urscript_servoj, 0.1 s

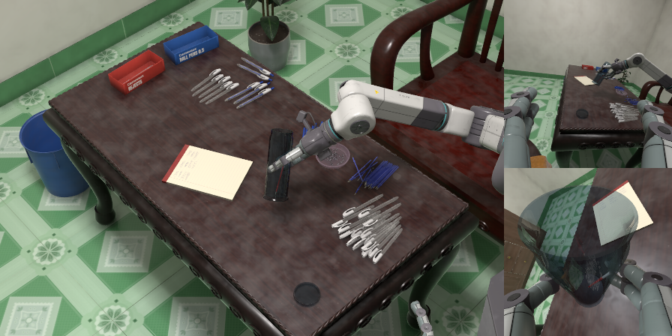R joints 24 53 18 114 -125 62 -43, 700 -423 153, 79 7 -61, -35 -76 -54, 50, tips 0 -36 145, 12 30 147, -12 32 146. L joints 4 41 7 144 -90 38 -124, 495 97 256, 54 -83 -10, -82 -55 13, 126, tips 0 75 145, 12 -74 147, -12 -74 147. Torso joints 37. Camera 651 763 1412, 7 -68 -73, -100 -4 -6
servoj([0.4112, 0.9180, 0.3126, 1.9841, -2.1896, 1.0881, -0.7419]) # right
rq_move(154) # right
set_thumb([0.000, -0.036, 0.145]) # right
set_index([0.012, 0.030, 0.147]) # right
set_middle([-0.012, 0.032, 0.146]) # right
servoj([0.0740, 0.7135, 0.1294, 2.5092, -1.5641, 0.6651, -2.1692]) # left
rq_move(0) # left
set_thumb([0.000, 0.075, 0.145]) # left
set_index([0.012, -0.074, 0.147]) # left
set_middle([-0.012, -0.074, 0.147]) # left
set_torso([0.037])

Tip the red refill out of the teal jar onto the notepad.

servoj([0.5691, 0.8676, 0.2018, 1.9015, -2.2521, 1.1329, -0.5915]) # right
rq_move(184) # right
set_thumb([0.000, -0.019, 0.142]) # right
set_index([0.012, 0.018, 0.144]) # right
set_middle([-0.012, 0.018, 0.144]) # right
servoj([0.0707, 0.7115, 0.1267, 2.5064, -1.5623, 0.6645, -2.1764]) # left
set_torso([0.038])
